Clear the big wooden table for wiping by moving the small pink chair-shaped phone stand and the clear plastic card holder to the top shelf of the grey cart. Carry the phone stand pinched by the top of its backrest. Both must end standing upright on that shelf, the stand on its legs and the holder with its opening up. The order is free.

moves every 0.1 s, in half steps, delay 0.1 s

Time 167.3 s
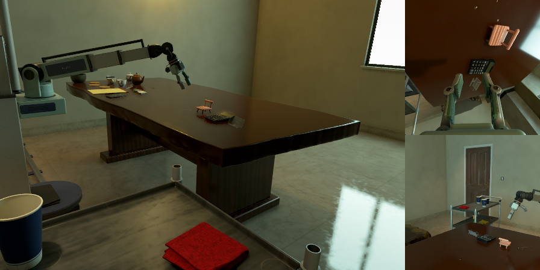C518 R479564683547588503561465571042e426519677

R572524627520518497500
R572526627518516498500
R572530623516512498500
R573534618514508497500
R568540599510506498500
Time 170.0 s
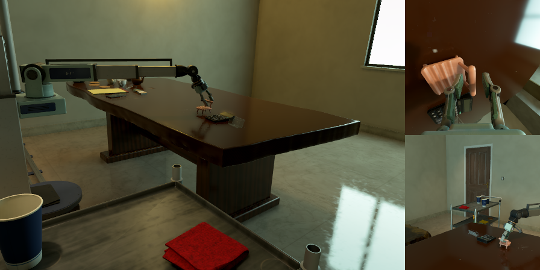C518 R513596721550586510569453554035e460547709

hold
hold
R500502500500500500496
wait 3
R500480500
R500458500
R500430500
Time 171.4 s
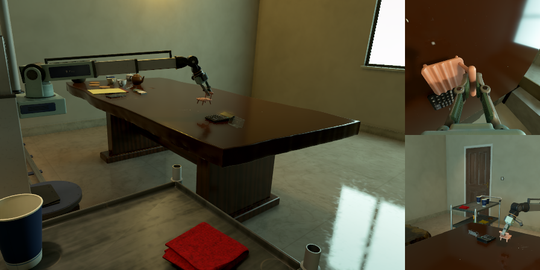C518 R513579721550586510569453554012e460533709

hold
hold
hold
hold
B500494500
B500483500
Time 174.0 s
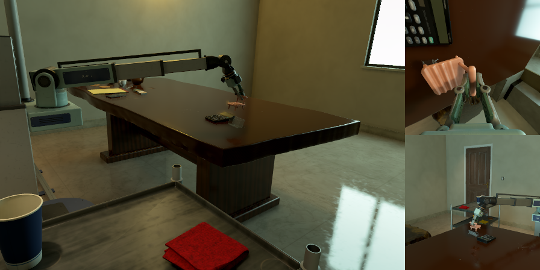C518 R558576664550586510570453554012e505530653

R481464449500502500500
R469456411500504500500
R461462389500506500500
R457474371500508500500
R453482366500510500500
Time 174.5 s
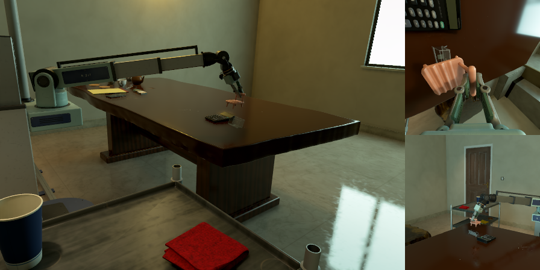C518 R554569650551586509571453553012e501525643

R451488362500514500500
R451492362500516500500
R451494362500518500500
R453496362498520501500
R453498362498520501500
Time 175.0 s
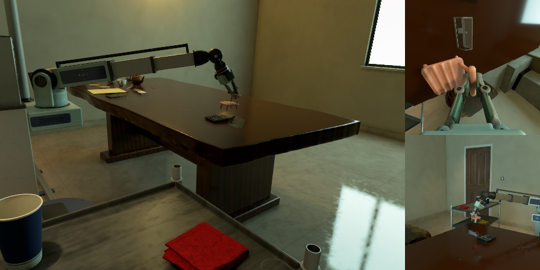C518 R544567621551586504576452545012e491523620

R453498362498520501500
R451500362500520500500
R451500362500520500500
R451500360500520500500
R451500360500520500500
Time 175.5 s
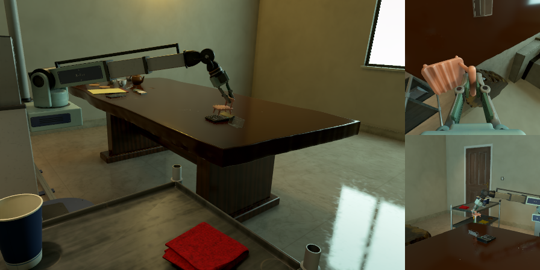C518 R534567592551586497581452534012e482523598

R451500360498518501500
R451500362498518501500
R451500362498518501500
R451500362500520500500
R451500362500520500500
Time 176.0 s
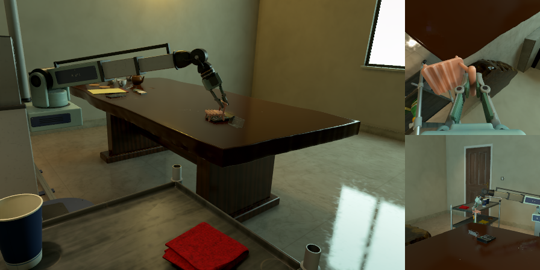C518 R525567563551586490585453523012e473523577

R451500362500520500500
R451500362500520500500
R451500360498520501500
R451500360498520501500
R453500362498518501500
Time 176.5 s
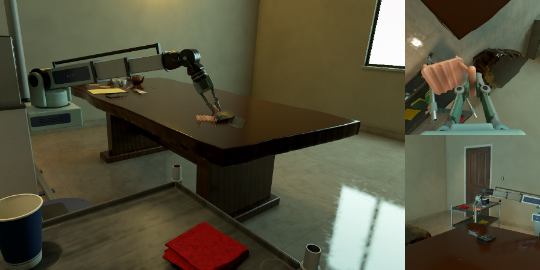C518 R515567535549586483587452511012e465523555

R453500362500518500500
R451500362500518500500
R451500362500520500500
R451500362500520500500
R451500362500520500500
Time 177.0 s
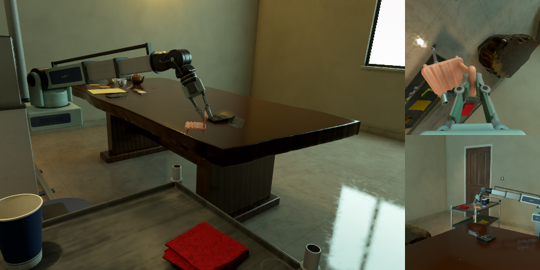C518 R505567506546586477588452499012e458523533

R451500360498520501500
R451498360498520501500
R451498362498520501500
R451498362500518500500
R451500362500518500500
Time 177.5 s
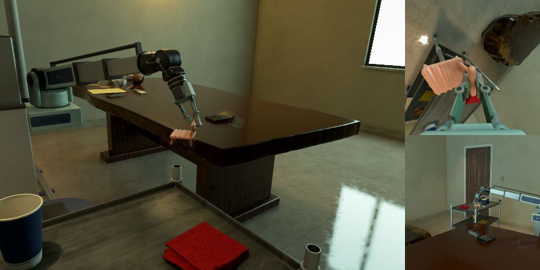C518 R496567477542586471587452487012e452523511

R451500362500518500500
R451500362500520500500
R451500360498520501500
R451500360498520501500
R451500362498520501500
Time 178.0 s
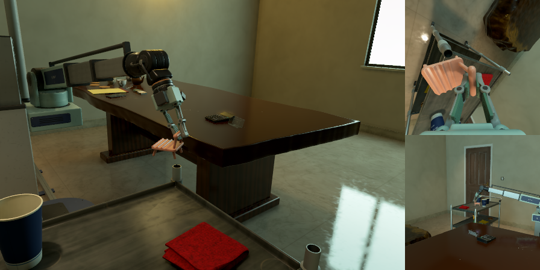C518 R486567448538586465584452475012e447522487

R451500362500520500500
R451500362500518500500
R451502362500518500500
R451504362500518500500
R451506362500518500500
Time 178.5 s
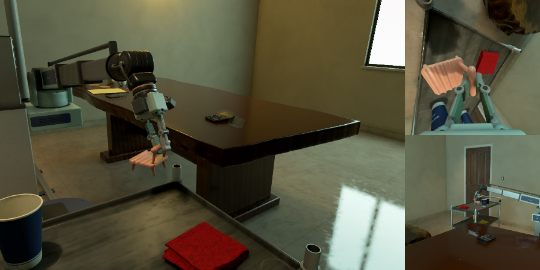C518 R476567419533586461580452464012e442522463

R451510362500518500500
R452514364500516500500
R452524369498512501500
R458534379498508501500
R468550412
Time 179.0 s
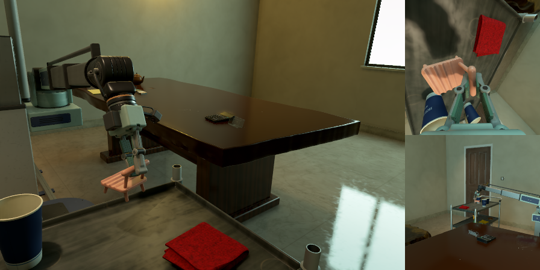C518 R467570391528586457576453455012e437524438

R481560447
R492550477500502500500
hold
R499510498
hold
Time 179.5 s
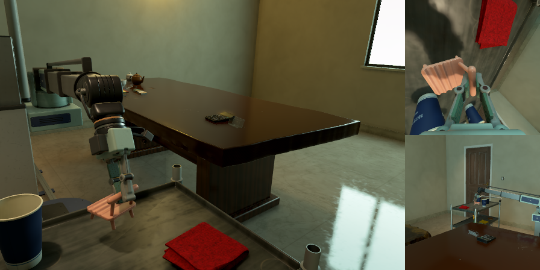C518 R464579382528586456575452454012e434533427

hold
hold
R500524500
R500548500
R502566499
R502562499
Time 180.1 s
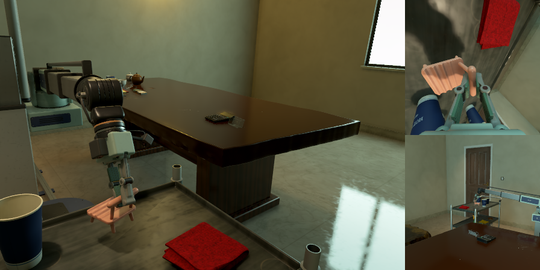C518 R464583382528586457575453454012e434536427

R501550502
R501540502
R500522500
hold
R500504500
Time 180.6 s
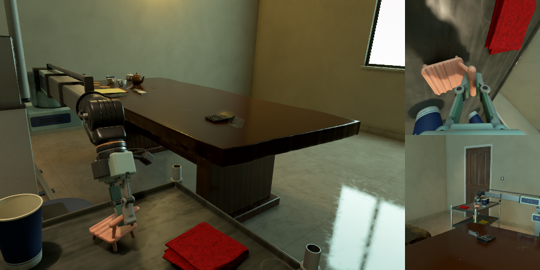C518 R464593382528586456575452454012e434545427

hold
hold
R500502500500500500522
hold
hold
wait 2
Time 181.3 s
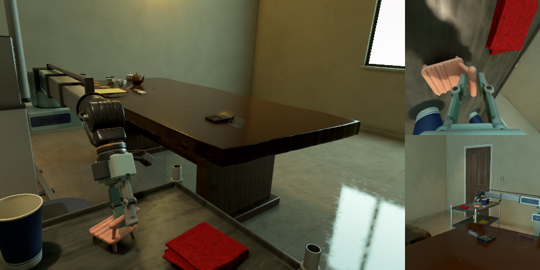C518 R464593382527586456575453454033e434545427

hold
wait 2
R492472514
R487442528
R487416558502500499500
R494410583504498499500
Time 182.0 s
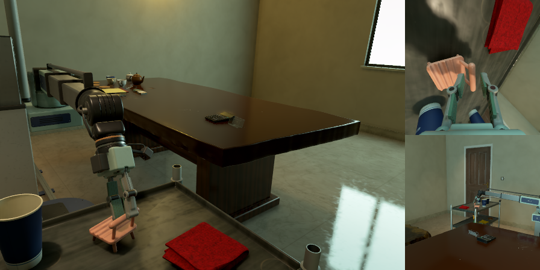C518 R462588384528586456575453454034e433542429

R508426608
R520440623504496499500
R531460631504492500500
R537472636503490501500
R544482637503486501500
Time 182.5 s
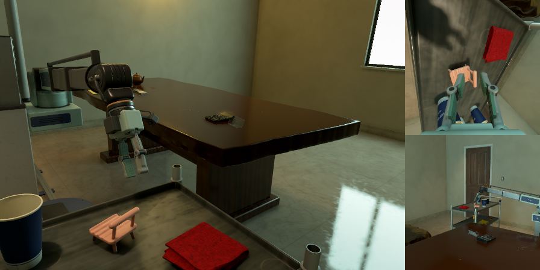C518 R465574408529587460576453455034e433529448

R547490638500484500500
R549496638500482500500
R549500638501482502500
R550502637501482502500
R552502636501482502500
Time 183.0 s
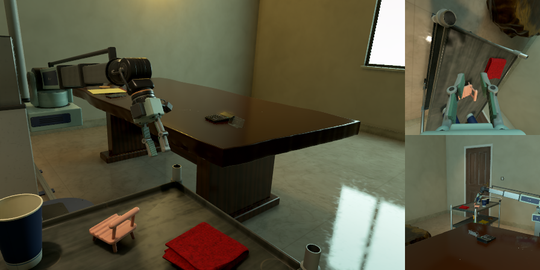C518 R474573436533587463581454464034e438527473

R552502636500480500500
R553504638502480499503
R552504636502480499500
R552504636503482501505
R552504636501482502500
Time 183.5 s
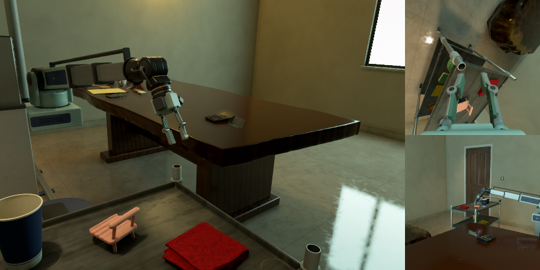C518 R485573465537587468586454475038e444527496

R551504639501480502500
R551504639501480502500
R550504637503480501503
R552504636502480499500
R552504636502480499500
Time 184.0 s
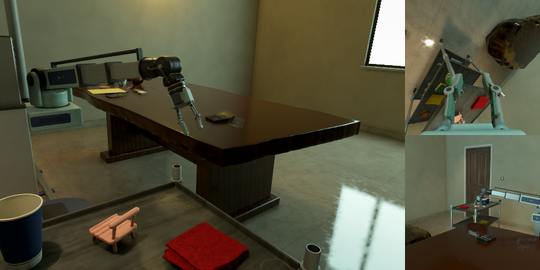C518 R495574493540588474589456487042e451528519

R552504636500482500500
R550506637501482502504
R550506637500482506500
R550504637501482508500
R550504637499482513500
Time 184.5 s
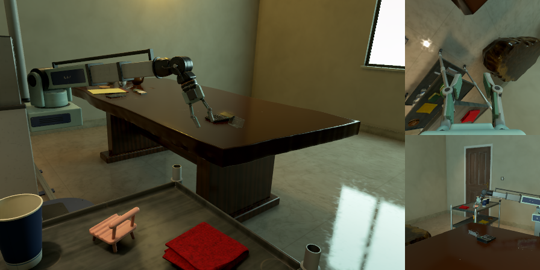C518 R506575522542589479590457499046e459529542

R550504637498482518503
R550504637498484522500
R550504637496484525500
R550506637493484528500
R550506635491484529504
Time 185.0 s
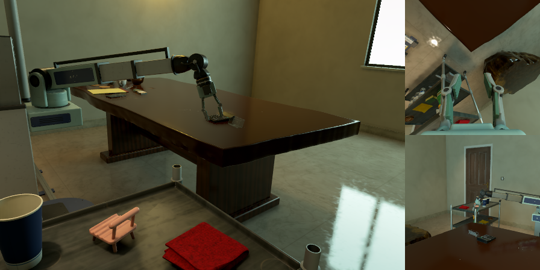C518 R516576550531593482595471511049e473527565

R550506635490486529500
R548504636490486529500
R548504636489486528500
R548504636489486528503
R550504635486486526500
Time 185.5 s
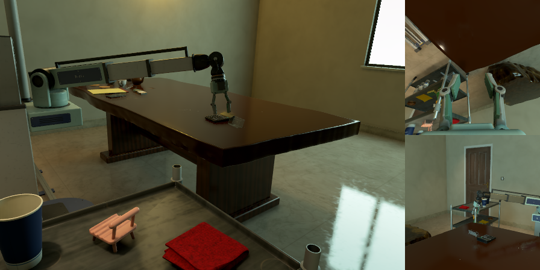C518 R526577578514596476597492523055e492526591

R550502635486484526500
R550502635486484526500
R550502635484484527504
R550504635484486525500
R550504637484486525500
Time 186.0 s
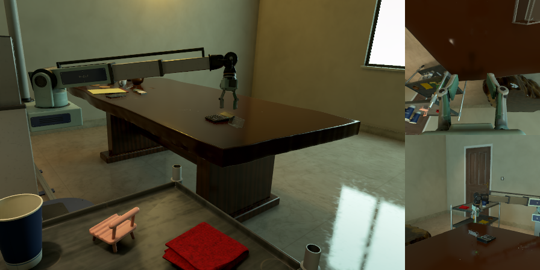C518 R536578607498594467594513533060e510527621

R550506635483486523500
R552506634484486521500
R552508634485486518500
R552510634488488513500
R550514631490490508500
